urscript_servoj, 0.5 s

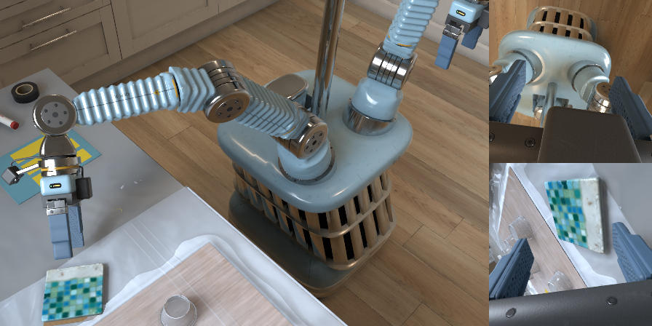R joints 93 19 -20 49 -124 -81 15, 86 -836 59, 58 -40 -71, -58 40 -71, 87. L joints -72 22 -23 60 -5 115 47, 311 -30 193, 0 0 -100, 0 -100 0, 94. Torso joints 231. Camera 654 -972 803, -49 48 -73, 69 72 1
servoj([1.6187, 0.3238, -0.3463, 0.8493, -2.1613, -1.4143, 0.2699]) # right
rq_move(19) # right
servoj([-1.2495, 0.3835, -0.4036, 1.0396, -0.0875, 2.0103, 0.8262]) # left
rq_move(0) # left
set_torso([0.231])

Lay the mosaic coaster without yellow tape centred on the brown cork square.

servoj([1.6785, 0.1801, -0.3794, 0.8948, -2.1203, -1.5484, 0.2805]) # right
rq_move(6) # right
servoj([-1.2495, 0.3845, -0.4035, 1.0383, -0.0873, 2.0107, 0.8263]) # left
